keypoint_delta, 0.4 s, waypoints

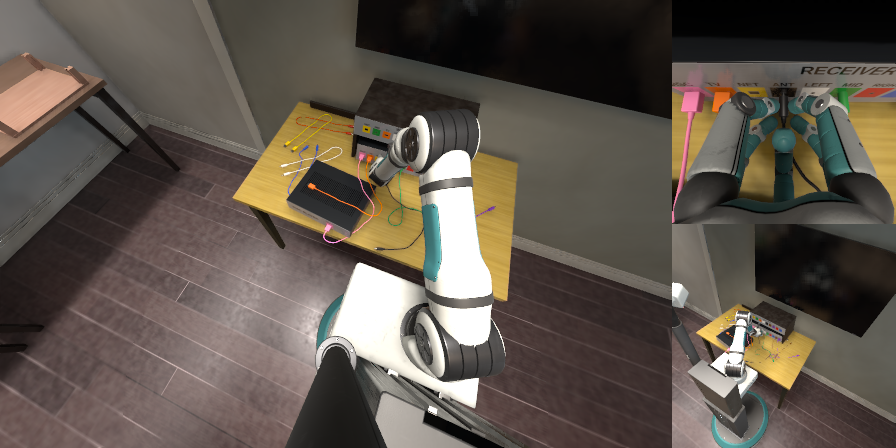R 223 825 667, 25 69 68, 36 58 -73, 24, tips 0 -22 147, 21 -7 147, 10 13 146, 12 -17 93, -16 -5 146. Base. Camera 1637, 0 91 42, 100 0 0

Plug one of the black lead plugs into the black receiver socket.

R500500500504506493496494508t500499499i500500500m489485490r500500501l518505490 B500500500
